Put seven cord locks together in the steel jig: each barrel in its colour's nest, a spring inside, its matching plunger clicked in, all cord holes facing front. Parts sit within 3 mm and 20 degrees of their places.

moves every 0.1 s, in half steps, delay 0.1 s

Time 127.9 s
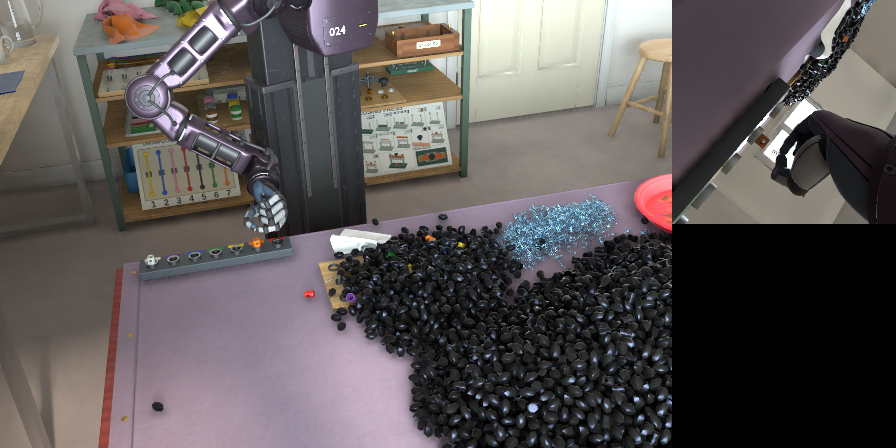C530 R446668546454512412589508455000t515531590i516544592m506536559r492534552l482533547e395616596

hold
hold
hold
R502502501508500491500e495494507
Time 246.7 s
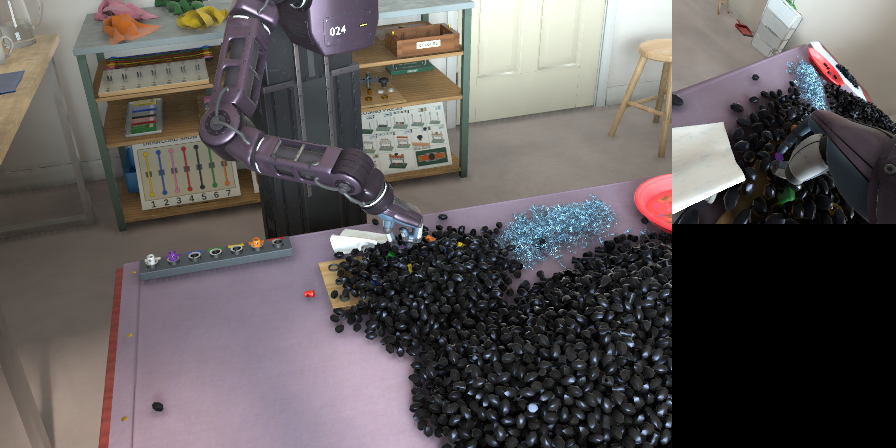C530 R516677540497600503597502524004t513528604i513551605m505537561r492534554l482533549e438625562

hold
hold
hold
hold
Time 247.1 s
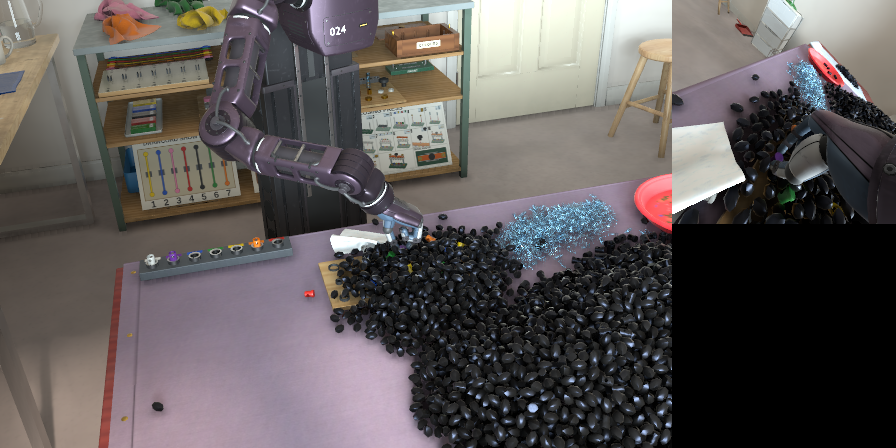C530 R516677540497600503597502524004t513528604i513551605m505537560r492534554l482533549e438625562

hold
hold
R500498500
R500494500
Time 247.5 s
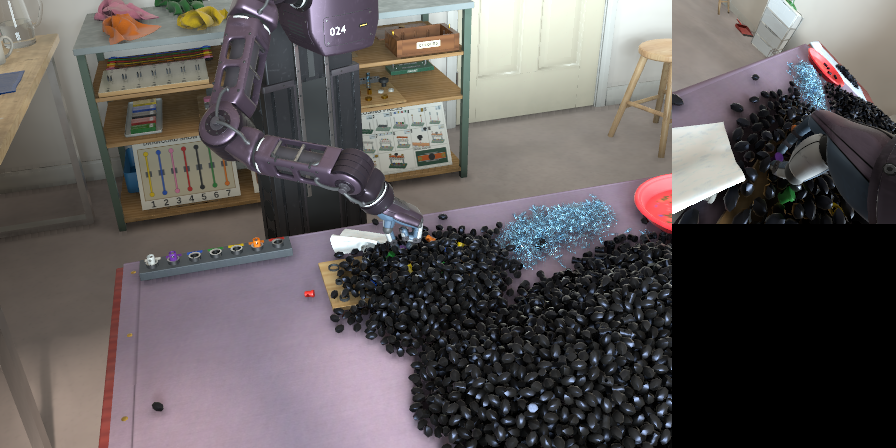C530 R516677540497600503597502524004t513528604i513551605m505537560r492534554l482533549e438625562

R500490500
R502486501t500501500
R502480501
R499474502
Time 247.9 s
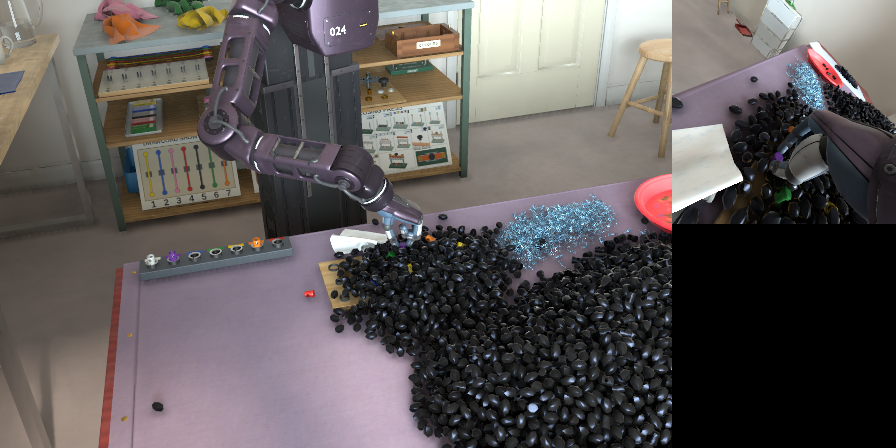C530 R516674540497600503597502523004t513528604i513552605m505537560r492534554l482533549e437624562

R495464502500504500500
R487456501500510500500
R459462500500520500500
R430474501500528500500
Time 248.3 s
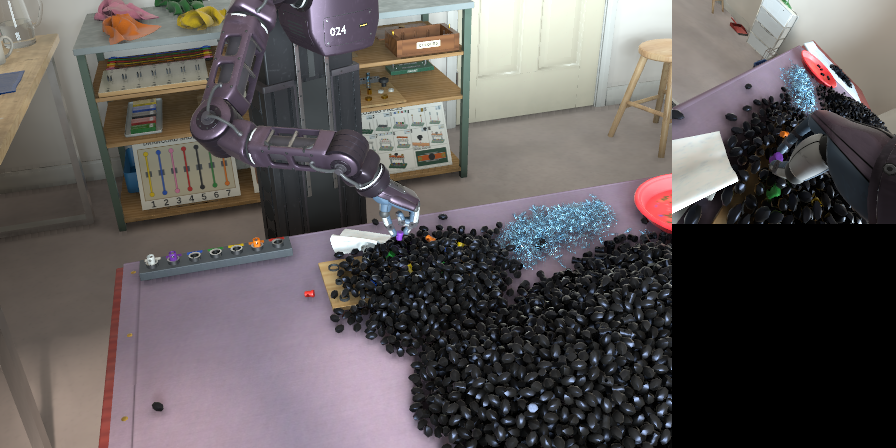C530 R512667540497600503599502516004t513528604i513552605m505537560r492534554l482533549e431621561

R406486501498534499500
R395494501497538501500
R391498501497540501500
R391500501499540502500
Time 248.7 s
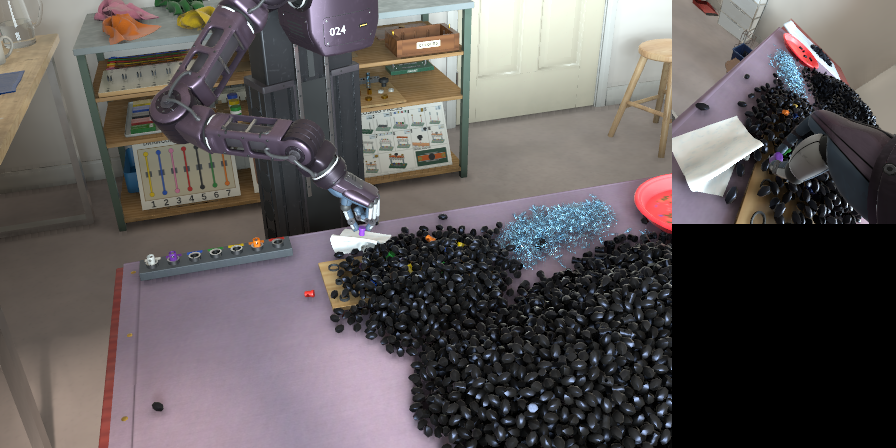C530 R489665540498600502599502487004t513528604i513552605m505537560r492534554l482533549e410613568

R393502500499540502500
R392502500497540501500
R392500500497540501500
R396500499497540501500
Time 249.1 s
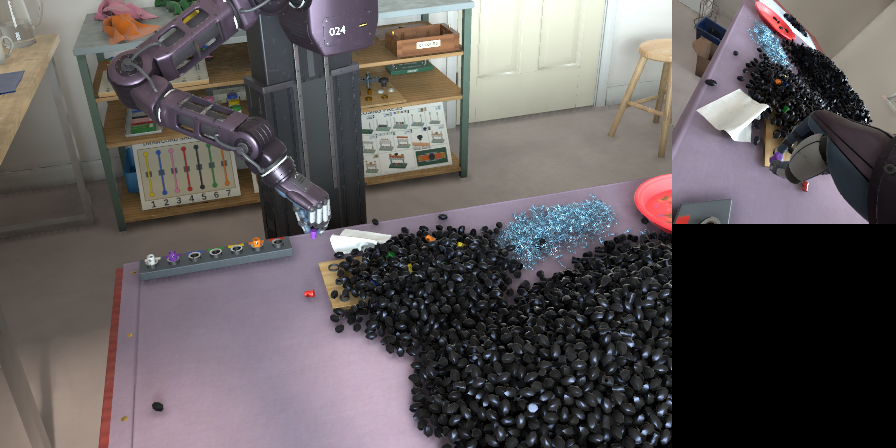C530 R469665540498600501593502463004t513528604i513552605m505537560r492534554l482533549e394594574

R416500499497532501500
R436500501499524502500
R448500504500520500500
R448500504500520500500
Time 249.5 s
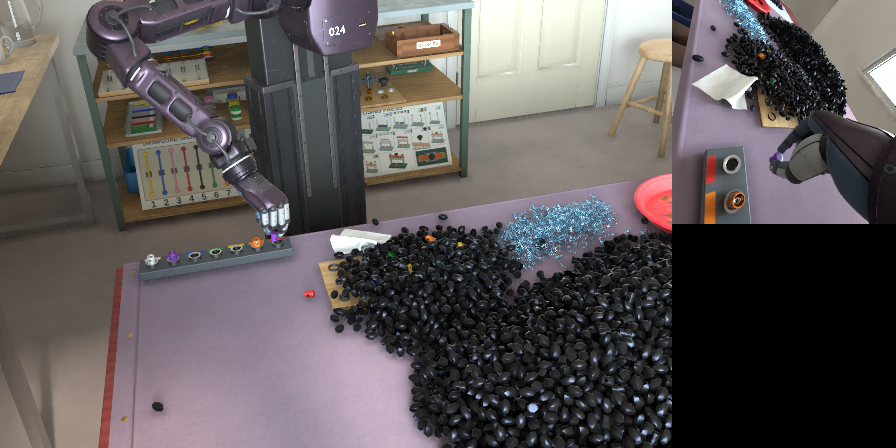C530 R454666540498600500584502446004t513528604i513552605m505537560r492534554l482533549e393573570

R432498502500526500500
R423500502500530500500
R414500503499532502500
R403500502499536502500
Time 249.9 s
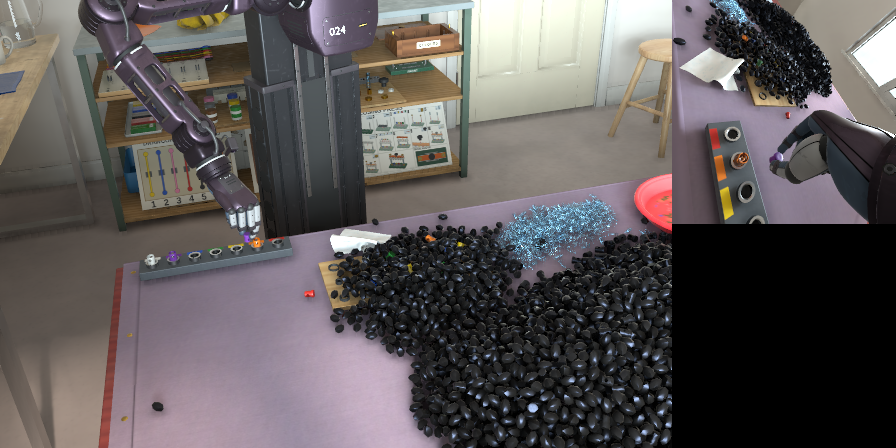C530 R437665539498600500570502429004t513528604i513552605m505537560r492534554l482533549e391566573

R395500501497540501500
R395502501497540501500
R403502502499536502500
R415502501499532502500
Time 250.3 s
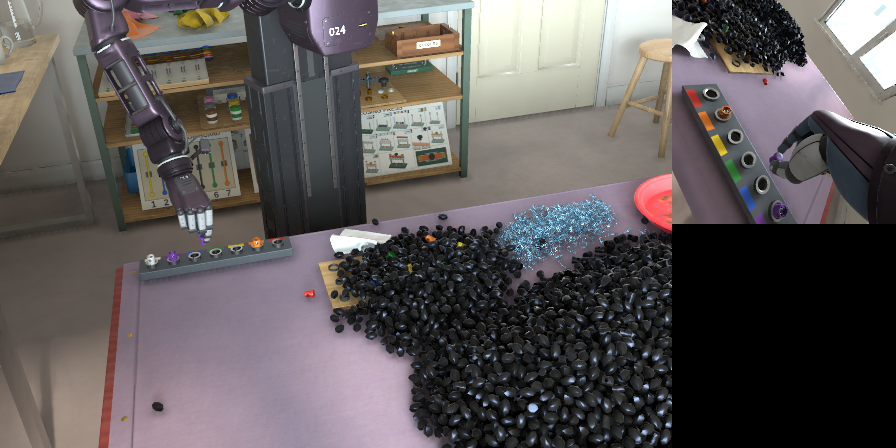C530 R418665540497600499552501414004t513528604i513552605m505537560r492534554l482533549e387561580

R433506500499526502500
R454512500500520500500
R474514500500512500500
R489508500
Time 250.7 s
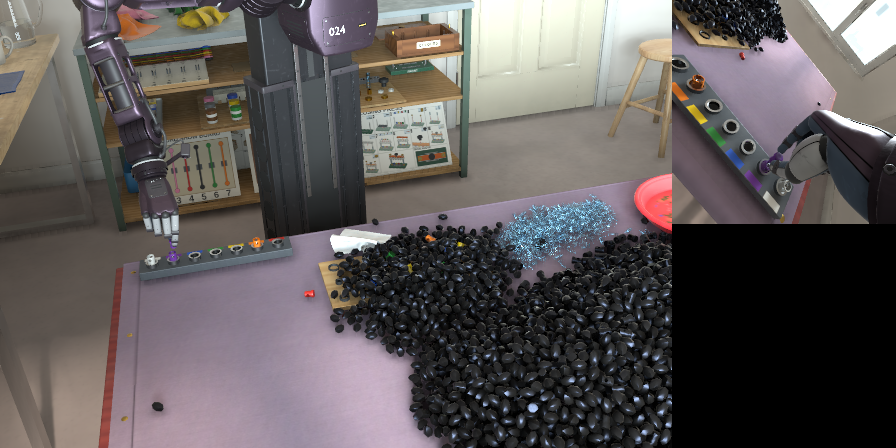C530 R407668540498600499538500408004t513528604i513552605m505537560r492534554l482533549e386562582

hold
R502498501499500502500
hold
hold
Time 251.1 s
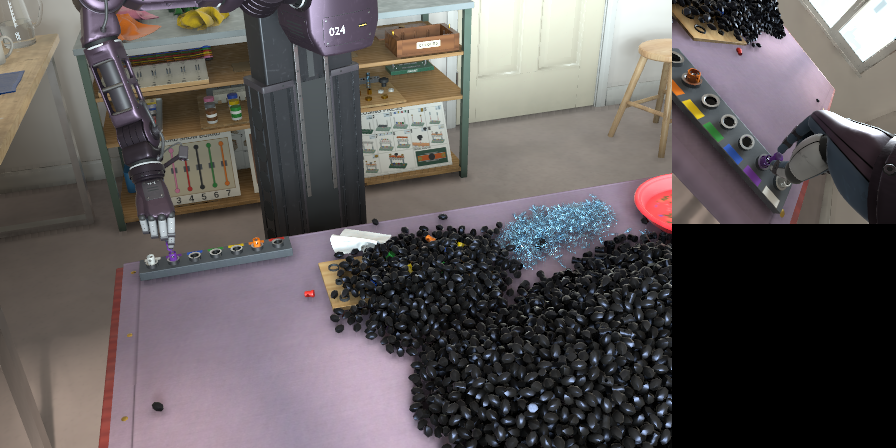C530 R407668540497600499538500408004t513528604i513552605m505537560r492534554l482533549e386562582

hold
hold
R504500500
hold
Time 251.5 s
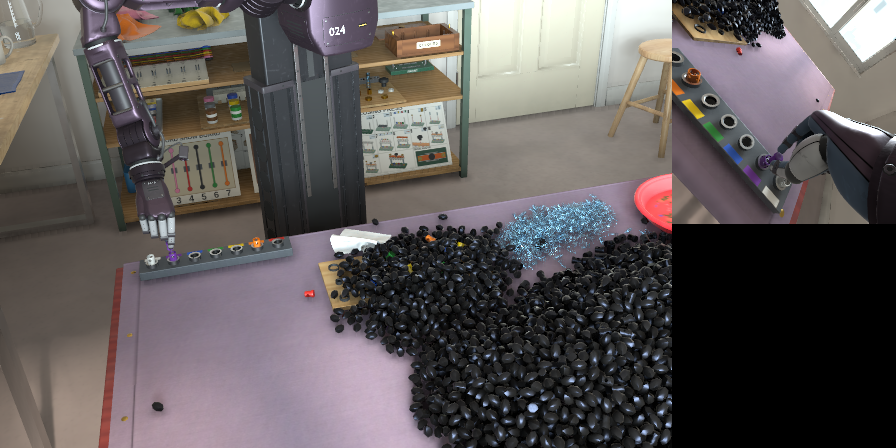C530 R407668540497600499538500408004t513528604i513552605m505537560r492534554l482533549e386562582

R504498500
hold
hold
hold
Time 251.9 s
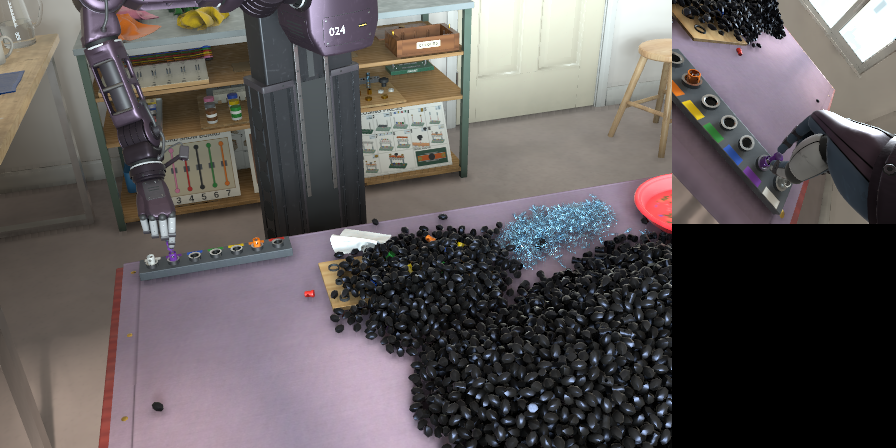C530 R407668539497600499538500408004t513528604i513552605m505537560r492534554l482533549e386562582

R503500499498502499500
R502502501492506494500
R503506503486510492500
R504506502488508493500
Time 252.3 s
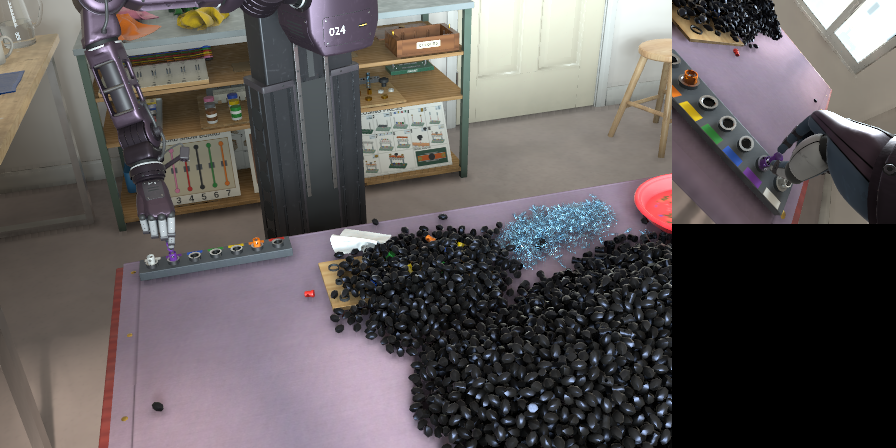C530 R407668539500600494535494406004t513528604i513552605m505537560r492534554l482533549e386563582

R504508502
R503508499
R502508501
R502504501
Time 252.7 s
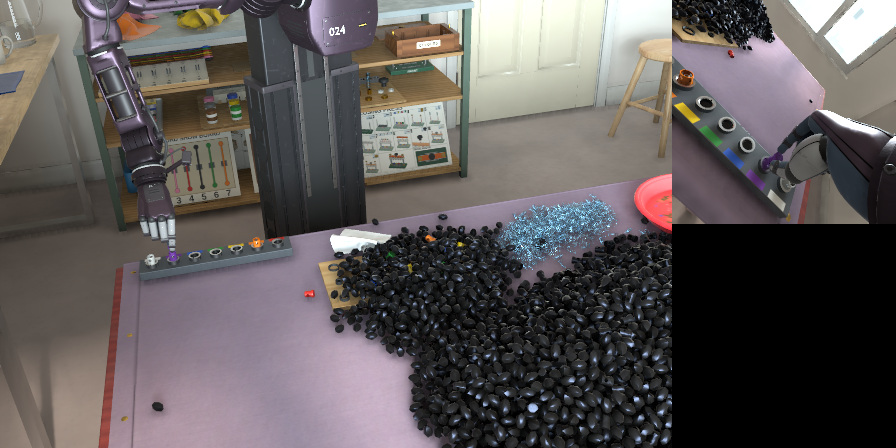C530 R407670539501600492533492406004t513528604i513552605m505537560r492534554l482533549e386565581

R502502501
hold
hold
hold
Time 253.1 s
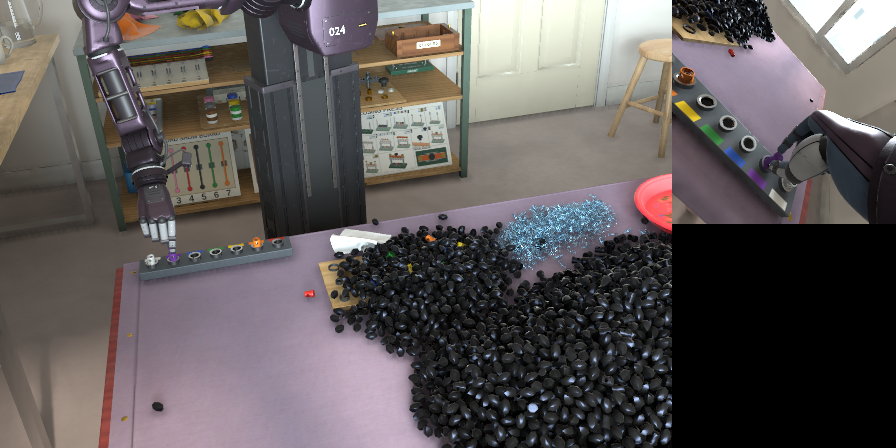C530 R407670540501600492533492406004t513528604i513552605m505537560r492534554l482533549e386565581

Rt500499500i500501500
Rt500498500i500502500
hold
Rt500498500i500501500m500500501
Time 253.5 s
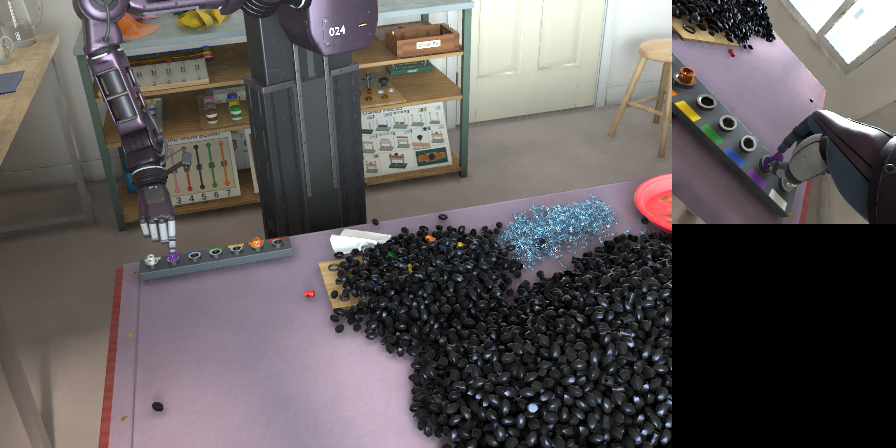C530 R407670539501600492533492406006t513526604i513554605m505537560r492534554l482533549e386565581

Rt500498500r500500501l500500501
hold
Ri499500500m500500501r500500502
R503492499m500500501
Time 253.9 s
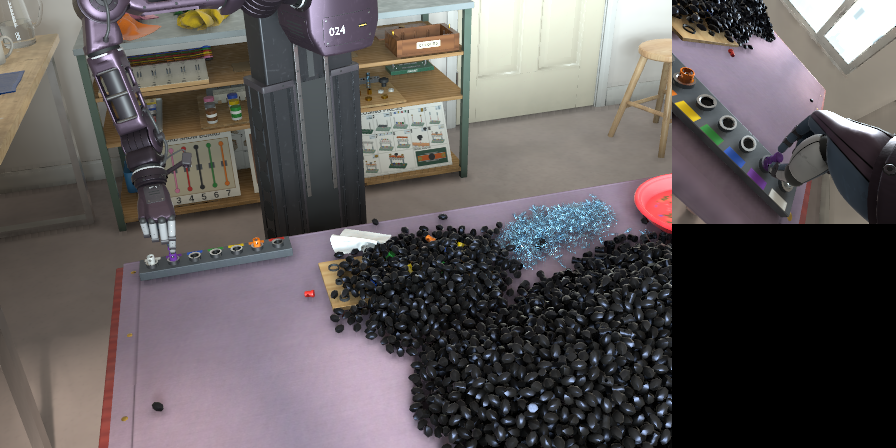C530 R407670539501600492533492406008t513525604i513554605m505537561r492534555l482533549e386565581

R504482502
R500478504504500502500m500500501
R498484510508500501500
R493488512510500502500
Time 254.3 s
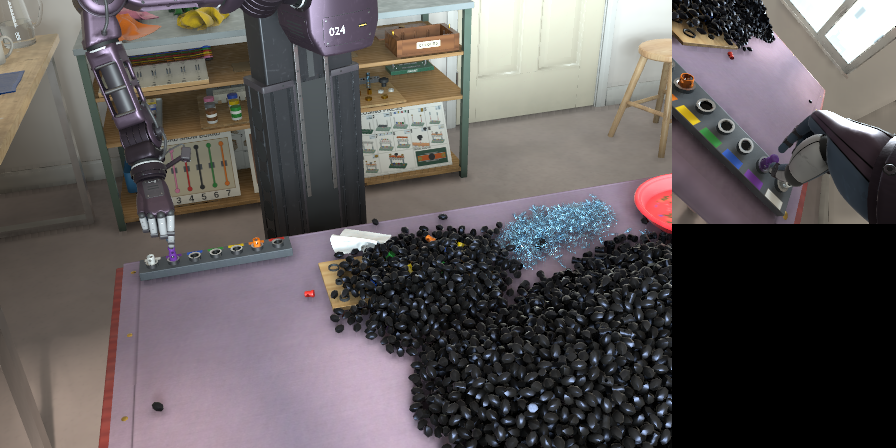C530 R407667540501600494533494406008t513525604i513554605m506537562r492534556l482533550e386562583

R494492515513500501500
R495494511
R499496506
R503498503502500501500
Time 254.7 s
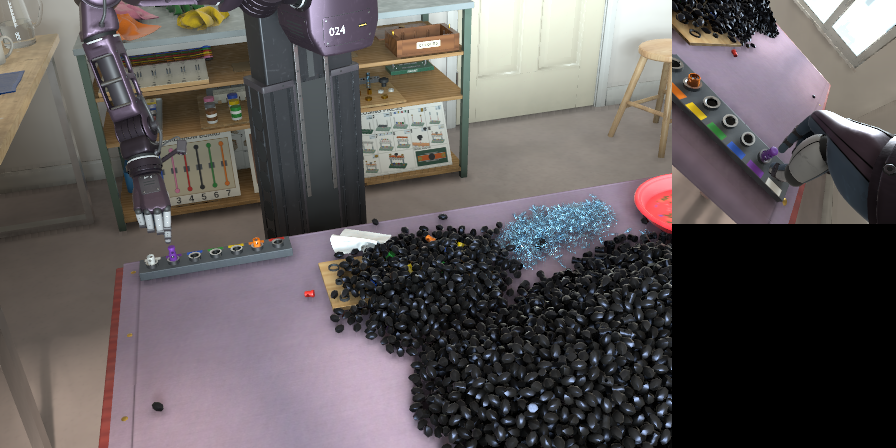C530 R405666543500600500533500406008t513525604i513554605m506537562r492534556l482533550e385560584

hold
hold
R503506499
R503514499
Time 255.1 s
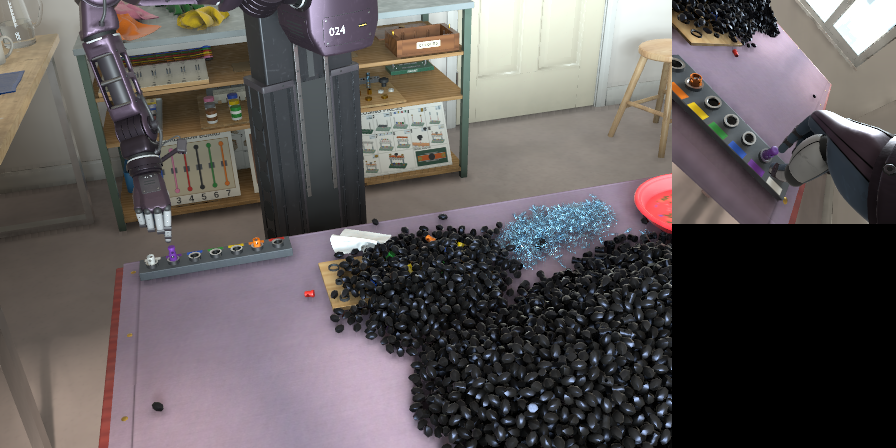C530 R405666543500600500533500406008t513525604i513554605m506537562r492534556l482533550e385560584

R503518497
R503516499
R502512501
R501508503i500501500
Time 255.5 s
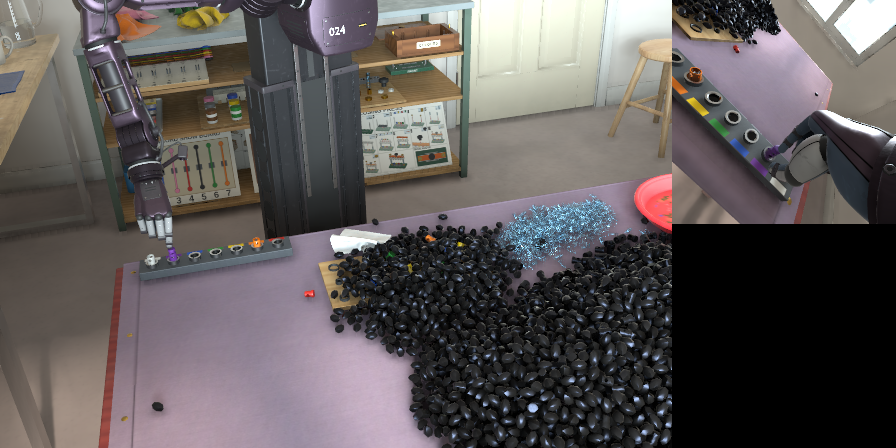C530 R406669542500600500533500406008t513525604i513553605m506537562r492534556l482533550e386562583

R501510503
R501514503i500502501
R501516503
R498516504
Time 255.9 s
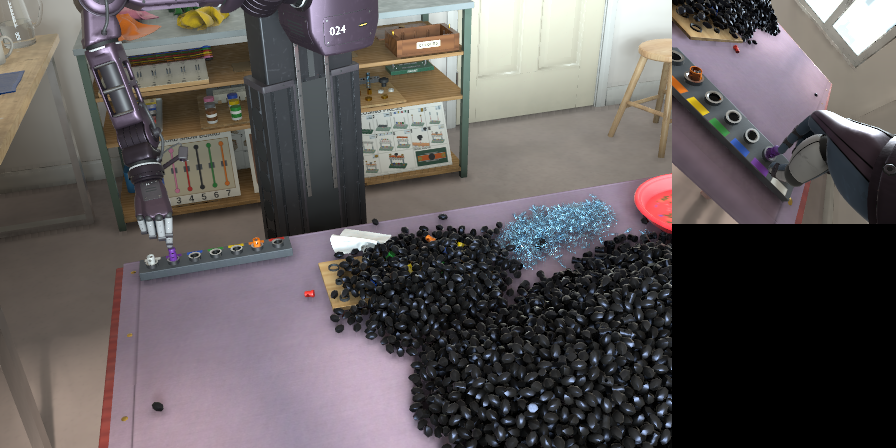C530 R406670542500600499533499406007t513525604i513552604m506537562r492534556l482533550e386563582

R498516504i499505502
R501514503
R502506501i499506502
R502498501i499507502
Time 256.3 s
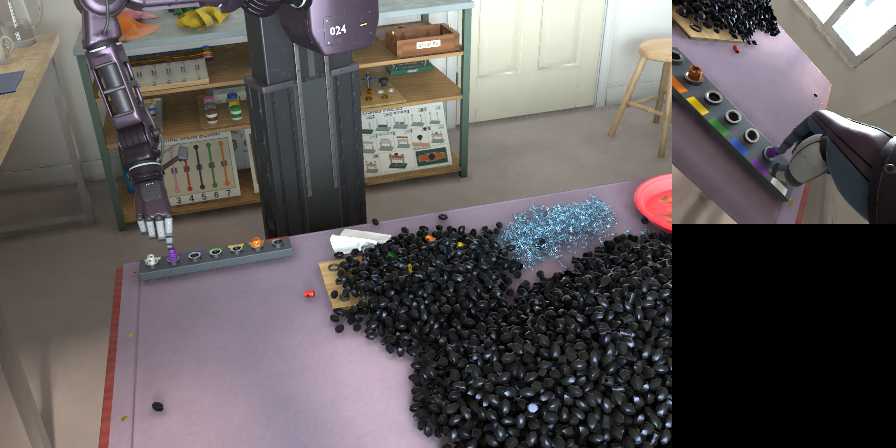C530 R406669543500600499533499406008t513525604i513553605m506537562r492534556l482533550e386563582

R502490501i499506502
R504486500
R504488500i500501500
Ri500497499
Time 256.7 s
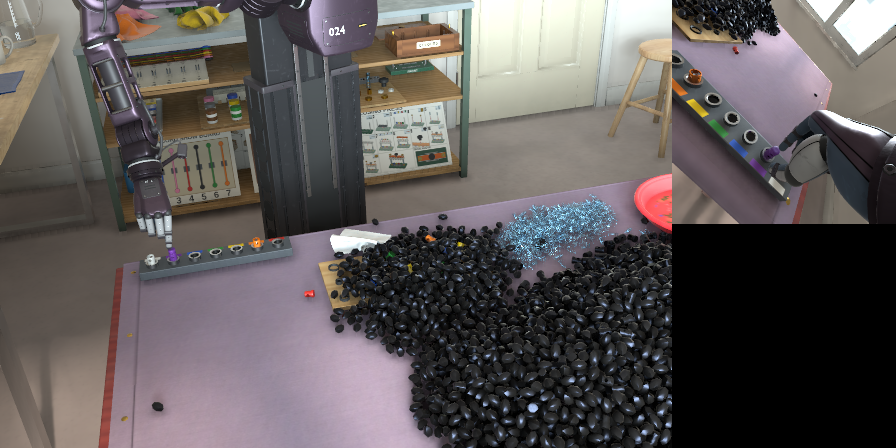C530 R406667542500600500533500406011t513525604i512558607m506537562r492534556l482533550e385561583

hold
Ri500497499
hold
hold
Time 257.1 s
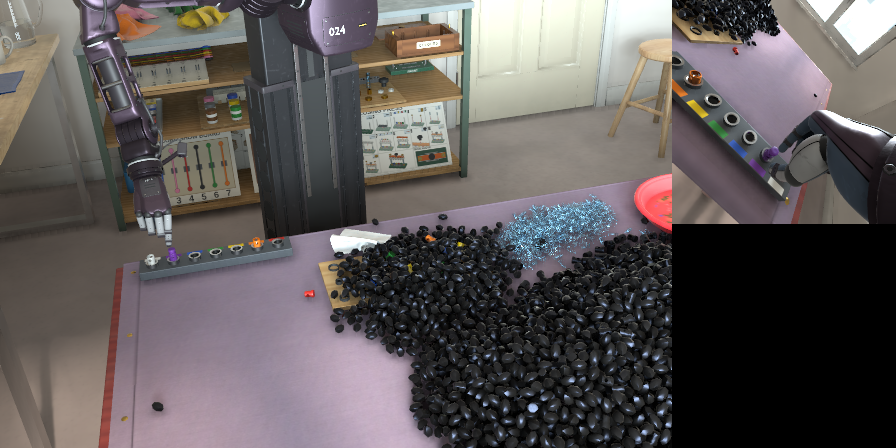C530 R405667542500600500533500406009t513524604i513555605m506537562r492534556l482533550e385561583

hold
hold
hold
hold
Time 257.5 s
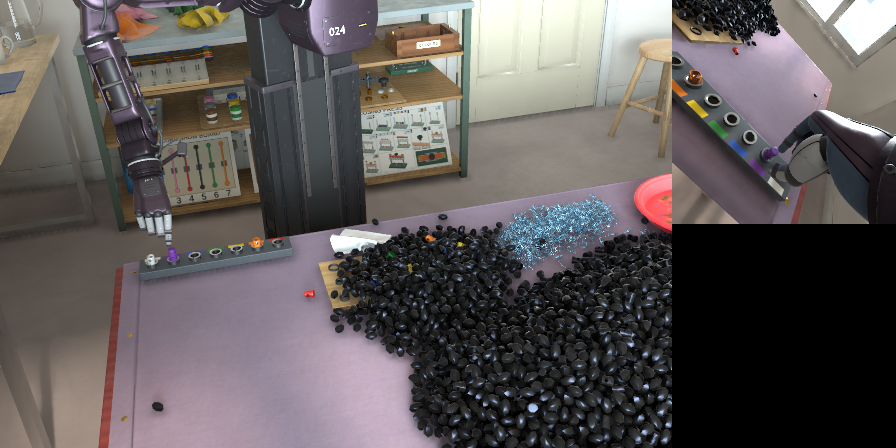C530 R405667542500600500533500406009t513524604i513554605m506537562r492534556l482533550e385561583

hold
hold
hold
hold
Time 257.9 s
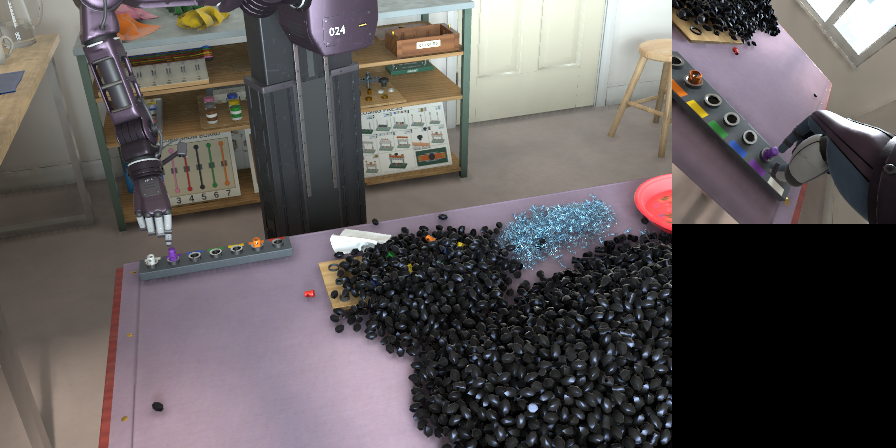C530 R405667542500600500533500406009t513524604i513554605m506537562r492534556l482533550e385561583

hold
hold
hold
hold
